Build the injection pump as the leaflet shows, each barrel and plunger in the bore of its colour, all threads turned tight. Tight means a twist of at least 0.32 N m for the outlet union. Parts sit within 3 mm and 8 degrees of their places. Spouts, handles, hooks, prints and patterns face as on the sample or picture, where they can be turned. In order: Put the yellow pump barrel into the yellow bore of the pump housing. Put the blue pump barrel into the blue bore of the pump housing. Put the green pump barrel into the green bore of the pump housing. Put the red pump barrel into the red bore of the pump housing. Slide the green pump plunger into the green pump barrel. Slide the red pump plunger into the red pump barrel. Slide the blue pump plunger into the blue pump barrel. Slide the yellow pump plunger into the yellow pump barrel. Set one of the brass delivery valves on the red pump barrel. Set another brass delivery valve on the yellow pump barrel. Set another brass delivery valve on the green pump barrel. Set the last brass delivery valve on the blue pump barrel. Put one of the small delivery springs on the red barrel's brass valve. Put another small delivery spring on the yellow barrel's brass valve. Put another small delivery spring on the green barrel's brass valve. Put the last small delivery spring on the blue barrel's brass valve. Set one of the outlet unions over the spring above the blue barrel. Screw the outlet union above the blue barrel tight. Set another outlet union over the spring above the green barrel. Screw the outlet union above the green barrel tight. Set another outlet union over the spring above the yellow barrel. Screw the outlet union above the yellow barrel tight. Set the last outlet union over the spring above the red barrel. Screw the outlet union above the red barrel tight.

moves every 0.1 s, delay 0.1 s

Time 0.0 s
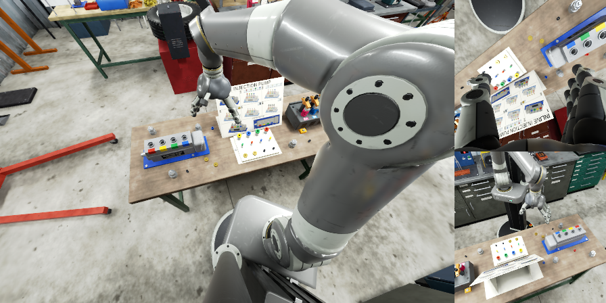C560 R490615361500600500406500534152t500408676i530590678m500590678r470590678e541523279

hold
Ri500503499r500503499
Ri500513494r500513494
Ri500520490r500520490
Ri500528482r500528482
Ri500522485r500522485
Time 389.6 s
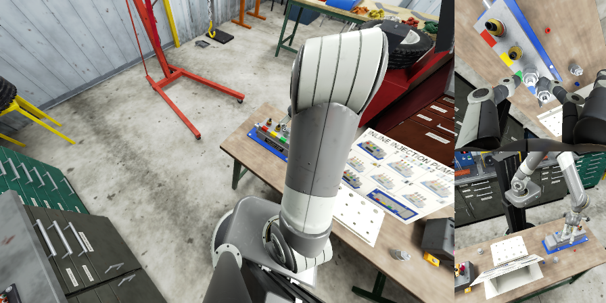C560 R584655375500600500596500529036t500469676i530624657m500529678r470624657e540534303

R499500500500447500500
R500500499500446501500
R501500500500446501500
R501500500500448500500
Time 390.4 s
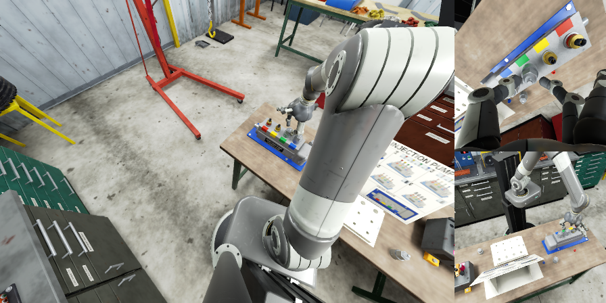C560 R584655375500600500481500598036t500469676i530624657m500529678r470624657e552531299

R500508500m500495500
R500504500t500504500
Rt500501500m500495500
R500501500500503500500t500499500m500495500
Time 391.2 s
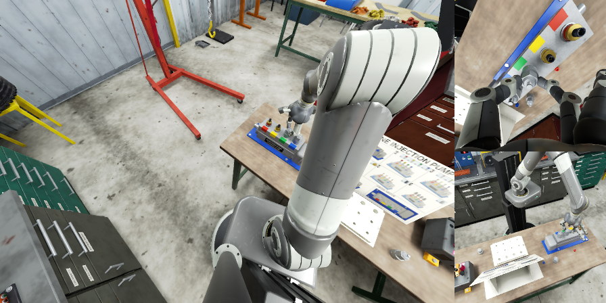C560 R584658375500600500511500599025t500473675i530622659m500522677r470623658e550533301

R500500500500553500500i500492506m500460479r500492506
R500500500500554500500i500492506r500492506
R499500500500554500500i500492506r500492506e481506506
R499500500500554500500i500492505r500492505
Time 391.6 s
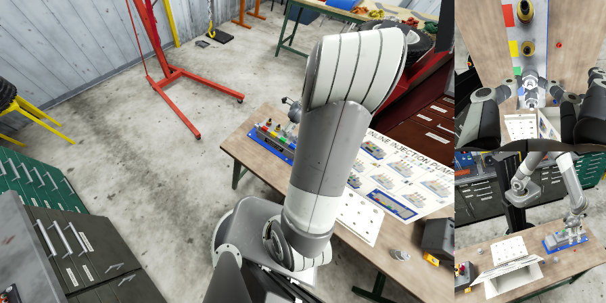C560 R584658375500600500581500559024t500475675i530613666m500522677r470613666e544534303

R499499500500554500500i500492505r500492505
R499500500500554500500t500526489i500493504r500492505
R499500500500554500500i500493504r500492505
R499499500500553500500
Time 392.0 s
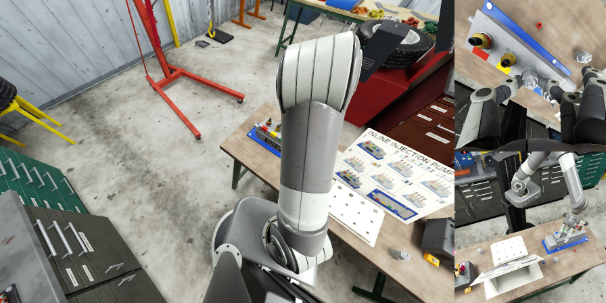C560 R584658375500600500598500480024t500475675i530604672m500522677r470604672e535537306

R499499500500554500500i500495502e476514511
R499499501500554500500
R499500501500554500500i500497501
R499499501501554501500i500496502m500459479
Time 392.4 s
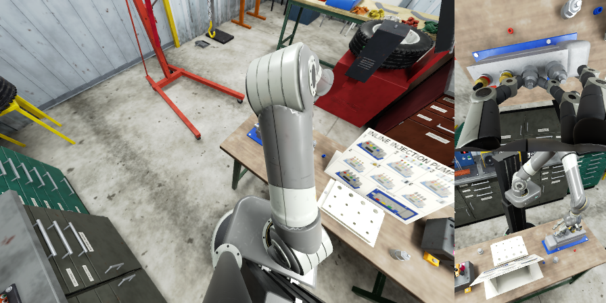C560 R584658375501600500551499414024t500475675i530598675m500522677r470600675e525543310

R499499501501554500500
R499499501500554500500
R499499501500553500500
R500499501500552500500
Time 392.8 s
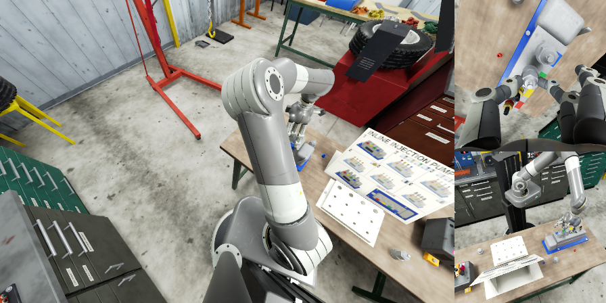C560 R584658374500600500470500405024t500475675i530595676m500522677r470600675e515552315

R500499501501546500500
R500499501501537500500
R500499501500521500500
hold
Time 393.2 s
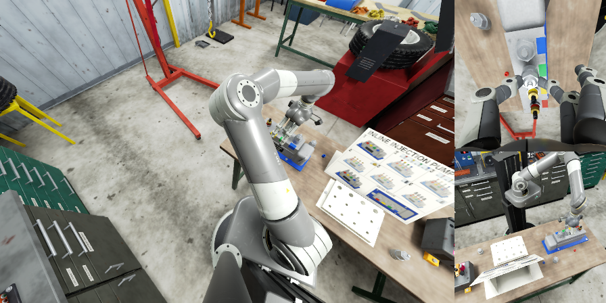C560 R584659375500600500419500441024t500475675i530595677m500522677r470600675e506562319

hold
Rt500520493m500468486
Rt500507498m500488496
R500498501t500499500m500501500
Rt500498500m500502500
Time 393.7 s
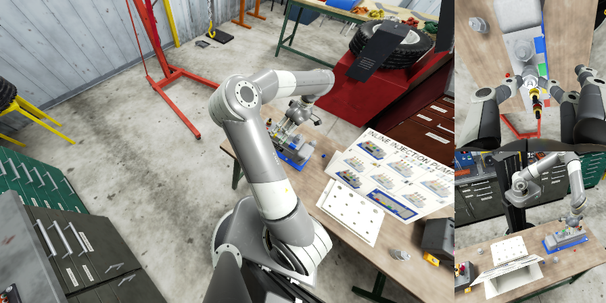C560 R584658375500600500418500443025t500474675i530595677m500523678r470600675e506563320

Rt500497500m500503500
Rt500497500
hold
Rt500500499i500502499m500502500r500502499
Rt500499500i500516492m500502500r500513492
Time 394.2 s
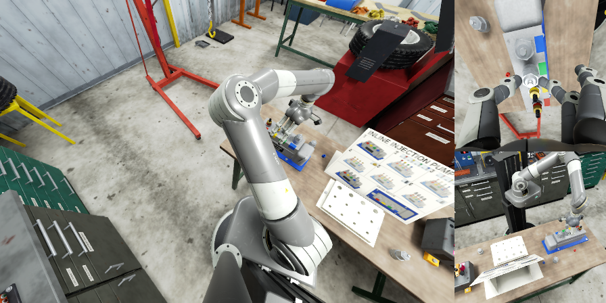C560 R583658375500600500418500442032t500471675i530595677m500526678r470600675e506563319

Ri500520488m500502500r500519488
Rt500498501i500521487r500518488
R500499500i500515489m500501500r500512491
R500497500i500511491r500508493
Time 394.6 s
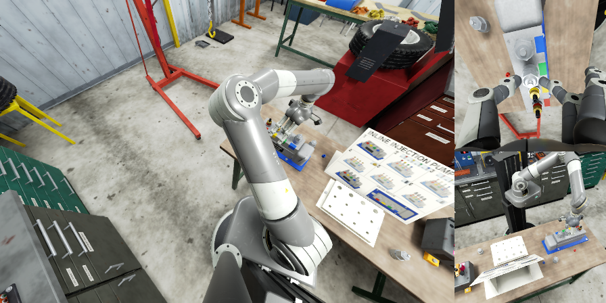C560 R584658375500600500418500442034t500470675i530613667m500528678r470616664e506563319

R500494500i500506494
R500492499500498500500i500503497r500504496
R500494499500487500500i500505496r500505496
R500498500500474500500i500505496
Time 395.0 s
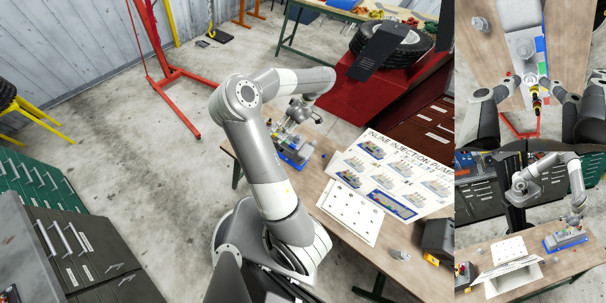C560 R584656375500600500419500441036t500469676i530620661m500529678r470621660e506562318

R501500500500460500500i500505496
R501500500500450500500r500501499
R500500500500447500500
R499499500500447500500
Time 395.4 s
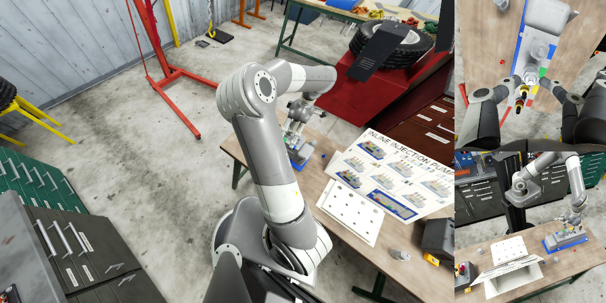C560 R584655375500600500465500406036t500469676i530624657m500529678r470625657e513553314

R500499500500446500500
R500500500500446500500
R500500500500446500500
R500500500500447500500
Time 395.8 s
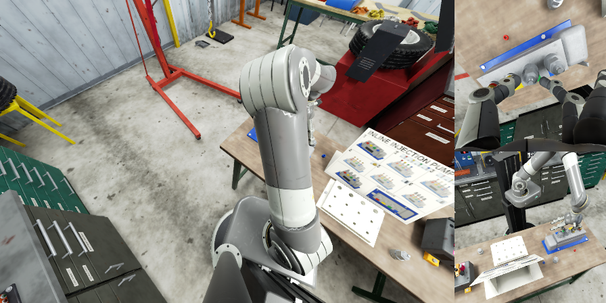C560 R583655375500600500546500411036t500469676i530625656m500529678r470625657e524543309

R500499499500447500500
R500499499500447500500
R500500500500447500500
R500500500500446500500e517494495
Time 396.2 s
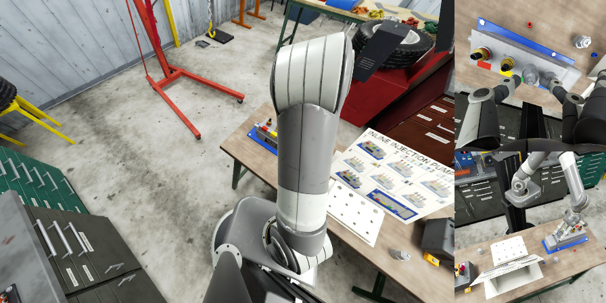C560 R583655375500600500596500474036t500469676i530625656m500529678r470625657e534536305

R500500500499446500500
R500500499499447500500
R501499500500447501500
R501499500500446501500
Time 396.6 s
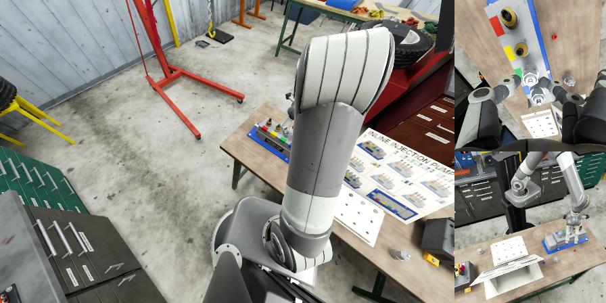C560 R583655375501600500584500554036t500469676i530625656m500529678r470625657e542534302

R500500500500447500500
R499500500500448500500
R500500499500456500500
R501501500500468500500
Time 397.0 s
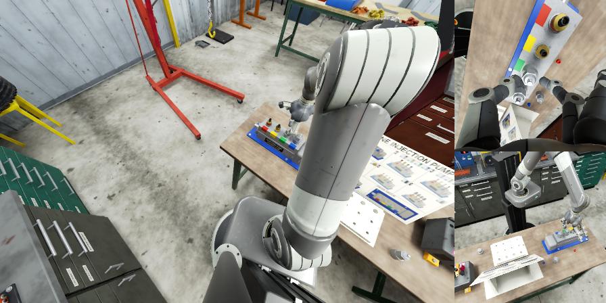C560 R583655375500600500518500598036t500469676i530625656m500529678r470625657e549532300

R500505500500483500500
R500508500500495500500t500504500m500496500
R500507500t500505500m500495500
R500504500t500505500m500495500
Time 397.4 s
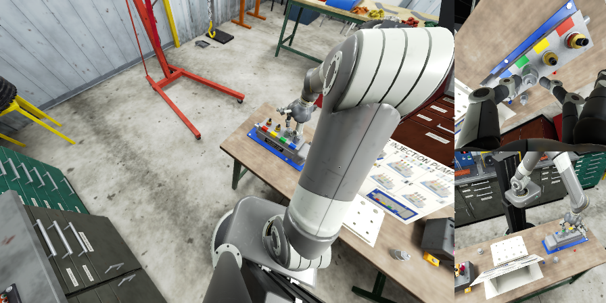C560 R583657375500600500486500599035t500470676i530625656m500528678r470625657e552532300

R500502500t500501500m500495500
R500501500500502500500t500499500m500495500
R500501500500513500500t500506498i500498501m500491497r500499501e494501503
R500501500500527500500t500517494i500494505m500477490r500495504
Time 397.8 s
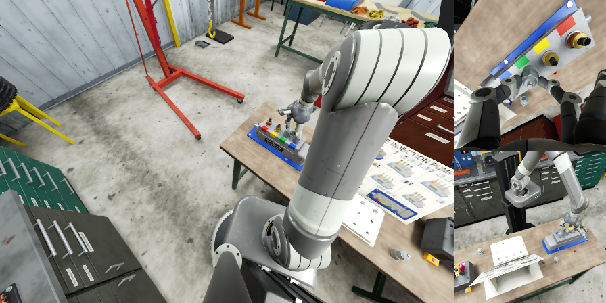C560 R584658375500600500488500599028t500472676i530625656m500524679r470625657e552532300

R500501500500540500500t500527489i500493506m500463481r500493506
R500501500500549500500t500529488i500492506m500460479r500493506
R500500500500553500500i500492506r500492506
R500500500500554500500i500492506r500492506
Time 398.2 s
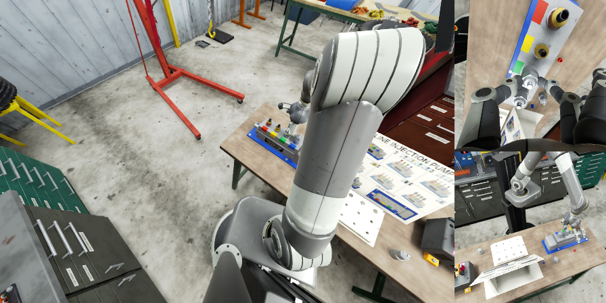C560 R583659375500600500544500590024t500475675i530618662m500522677r470619662e547533302

R500500500500554500500i500492505r500492506e481506506
R500500500500554500500i500492505r500492505
R499500500500554500500i500492505r500492505
R499500500500554500500i500492505r500494504
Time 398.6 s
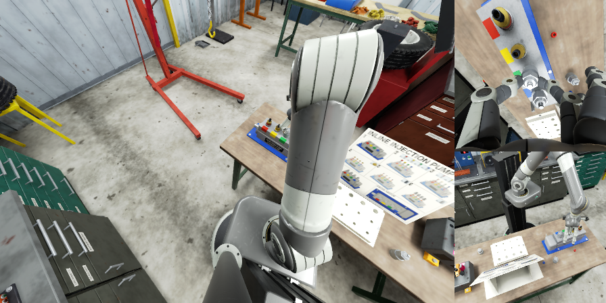C560 R584659375500600500596500528024t500475675i530608669m500522677r470610669e539536305

R500500500500554500500i500492505r500493504
R499500500500554500500i500491504e476512509
R499500500500554500500r500498501
R499500500500554500500i500495502r500498501
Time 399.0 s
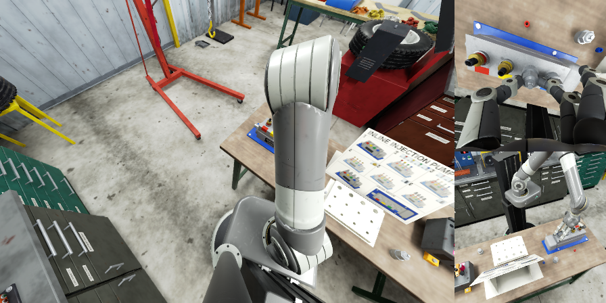C560 R584659375500600500590500457024t500475675i530601674m500522677r470603673e530540308

R499500500500554500500
R499500500500554500500
R499500500500554500500
R499500500500554500500
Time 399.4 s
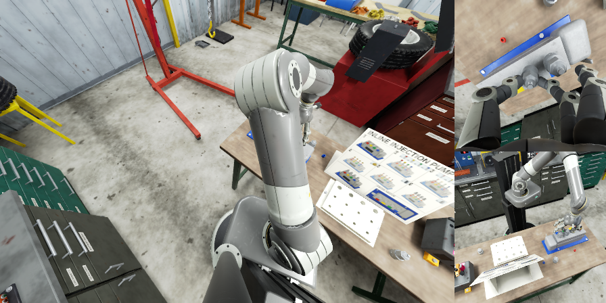C560 R584659375500600500518500402024t500475675i530595676m500523678r470600674e519547313

R499500500500554500500
R499500501500552500500
R499500501500544500500
R499500501500533500500
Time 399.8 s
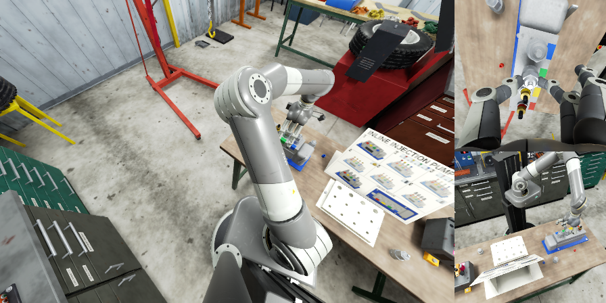C560 R584659375500600500440500420024t500475675i530594676m500522678r470600675e509559318

R499499501501518500500
hold
Rr500498500
hold
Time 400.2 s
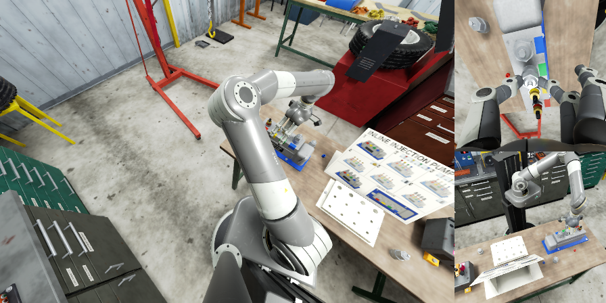C560 R583659375500600500418500443024t500475675i530594676m500522678r470600675e505564320

Rt500520492m500468485r500499500
Rt500507498m500488497r500502500
Rt500499500m500501500
Rt500498500m500502500r500501500
Rt500497500m500503500
Rt500497500m500503500
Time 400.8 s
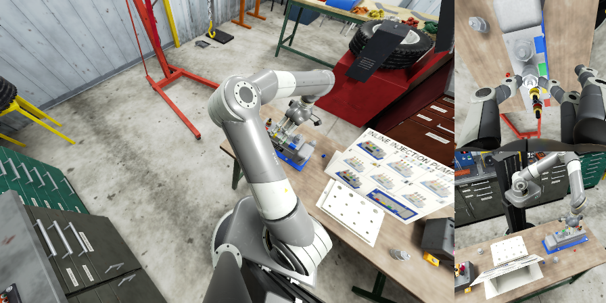C560 R583658375500600500418500443028t500473676i530594676m500525678r470600675e505564320

hold
R501500499i500506497m500503500r500505497
Ri500518491r500514491
Rt500499500i500520489r500516490
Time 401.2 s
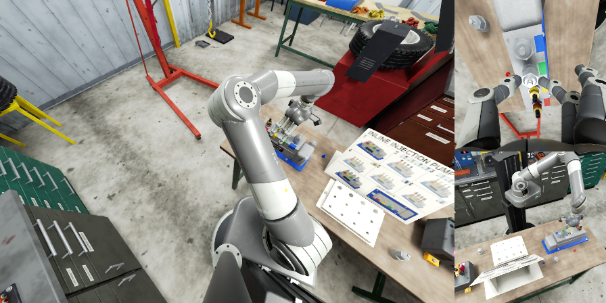C560 R583658375500600501418500442034t500470676i530595676m500527678r470600674e505564319

Ri500518488r500516489
R501498500t500499500i500512491r500513490
R501496500i500510492
R500494499i500507494r500506495
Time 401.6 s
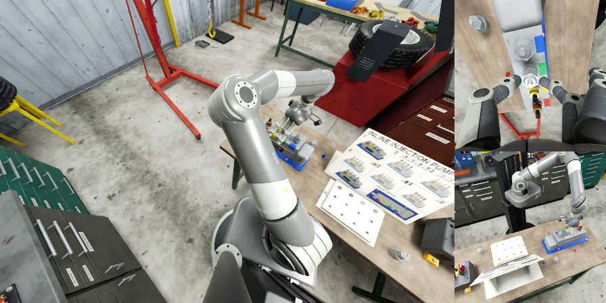C560 R583658375500600500419500442036t500470676i530617663m500529678r470618662e506563319

R500493499500498500500i500504496
R500495500500487500500
R500498501499474500500
R500499500499460500500
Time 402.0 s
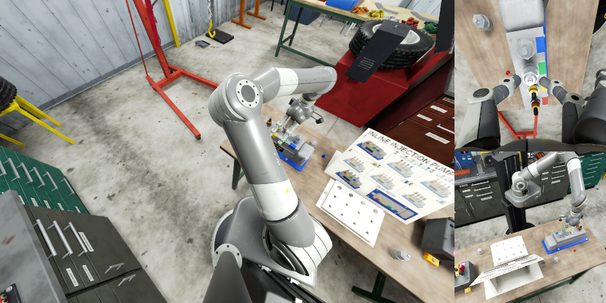C560 R584656375500600500424500435036t500469676i530624658m500529678r470625657e507561318

R500500500500450500500i500501500
R501500499500447500500
R500500499500447500500
R500499500500446500500
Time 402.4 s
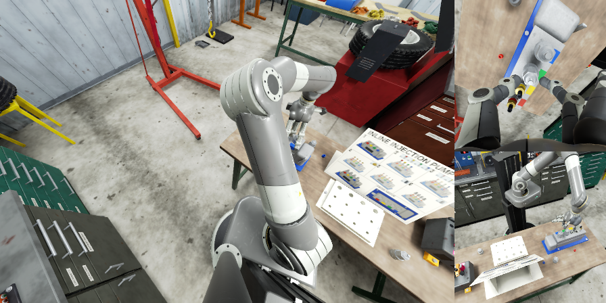C560 R584656375500600500484500401036t500469676i530625656m500529678r470624657e515550314

R500499500500446500500
R500499500500447501500
R500500500500447501500
R500500500500446500500
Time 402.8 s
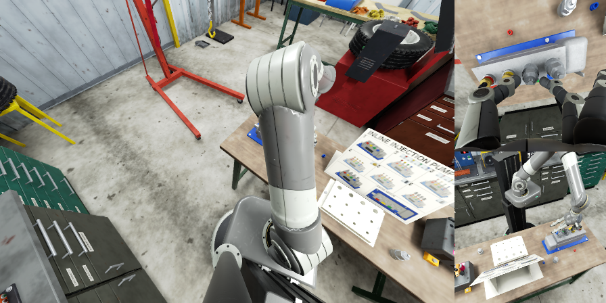C560 R584656375500600500563500422036t500469676i530625657m500529678r470624657e527541308

R500500500500446500500
R500499500500447500500e518491492
R500499500500447500500
R500500500500446500500
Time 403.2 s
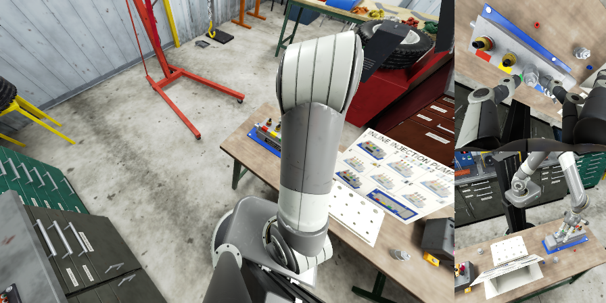C560 R584655375500600500600500494036t500469676i530625657m500529678r470624657e536536304

R500500499500446501500
R500500499500447501500
R500500500500447500500
R500500500500446500500e512497496
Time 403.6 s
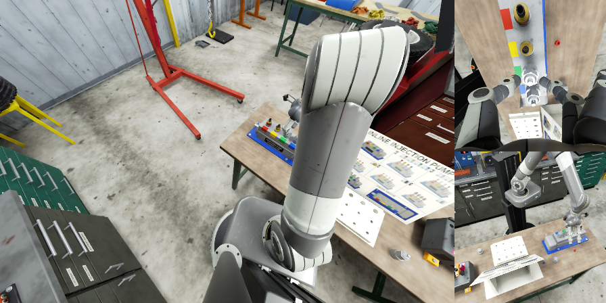C560 R583656375500600500572500570036t500469676i530625657m500529678r470624657e544533301

R500500500500448500500
R500500500500456500500
R501500500500467500500
R500504500500482500500
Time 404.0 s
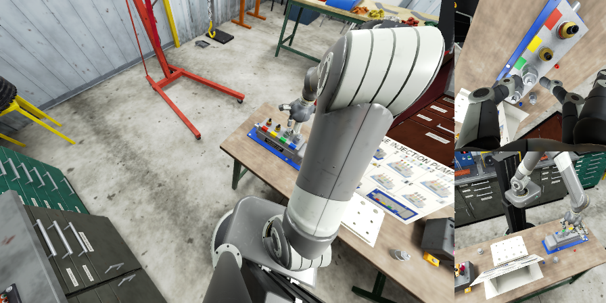C560 R583656375500600500503500600036t500469676i530625657m500529678r470624657e550532300

R500509500t500504500m500495500
R500508500t500505500m500494500
R500504500
Rt500500501m500494500
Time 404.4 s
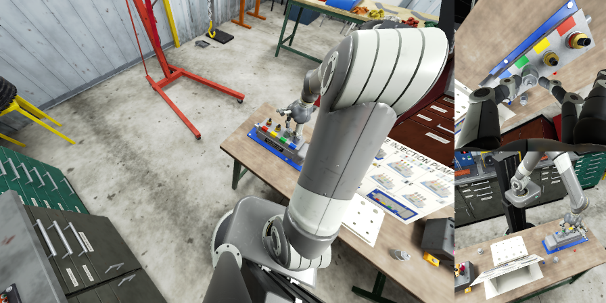C560 R584658375500600500486500599031t500471676i530625657m500526678r470624657e551532300

R500501500500502500500t500501500m500499500
R500501500500511500500t500510497i500498502m500483494r500498501
R500501500500523500500t500521492i500494505m500469486r500495504
R500501500500537500500t500529488i500492507m500459478r500492506
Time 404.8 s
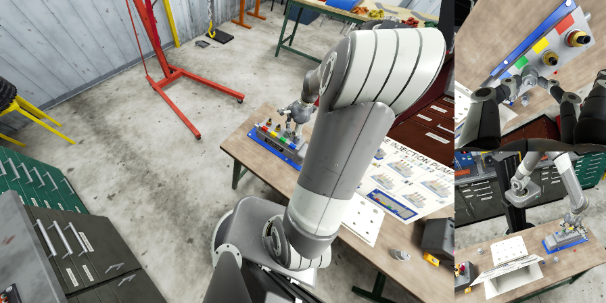C560 R584658375500600500494500600027t500473676i530625657m500523678r470624658e551532301

R500501500500548500500i500492506r500492506
R499500500500552500500t500528488i500492506m500459478r500492506e483504506
R499500500500552500500i500492506r500492505
R499500500500553500500i500492505r500492505
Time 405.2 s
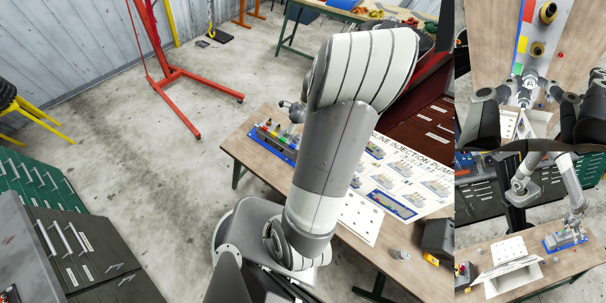C560 R584659375500600500557500582024t500475675i530615665m500522678r470615665e545534303

R499500500500553500500i500492505r500492505
R499500500500553500500i500493504r500492505
R499500500500552500500i500492505r500492505e479509507
R499500500500552500500i500492504r500492504
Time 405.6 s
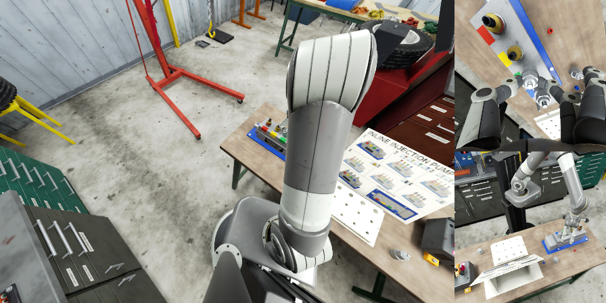C560 R584659375500600500599500514024t500475675i530606671m500522678r470606670e538536305

R499500501500550500500r500491504
R499500501500541500500
R499500501500530500500i500496501
R499500501500516500500
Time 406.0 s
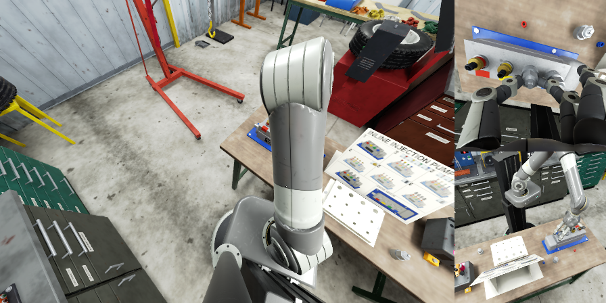C560 R584659375500600500583500445024t500475675i530598675m500522678r470596675e529540308

hold
R500500500501502501500
hold
Rt500520492m500467485
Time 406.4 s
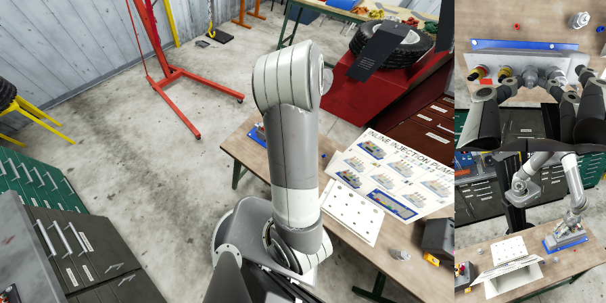C560 R584659375501600499575499434023t500475675i530595676m500522678r470595676e527541309

Rt500507498m500488496
Rt500499500m500501500
Rt500498500m500502500
R500500500t500496500m500503500
Rt500496500m500504500
Ri500502499m500504500r500502499
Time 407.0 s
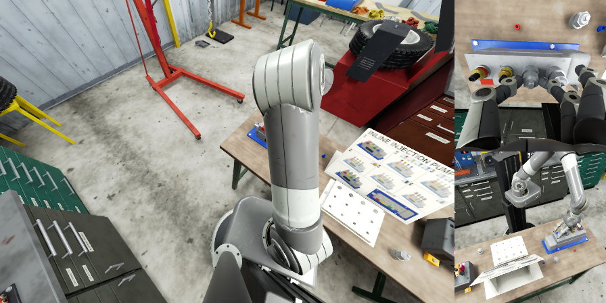C560 R584658375500600500575500434028t500473675i530595676m500525679r470595676e528541309

Rm500505499
hold
Rm500505500
Rm500505500
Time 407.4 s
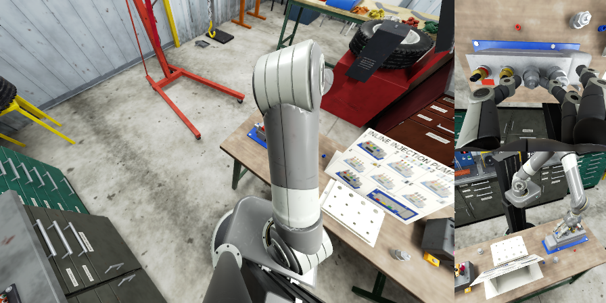C560 R583659375500600500575500433033t500470676i530596675m500527678r470596675e528541309

Rm500505500
hold
Rm500506500
hold
Rt500503500i500529482m500503500r500528482
Rt500504500m500502500
Rt500504500m500501500
Rt500504500
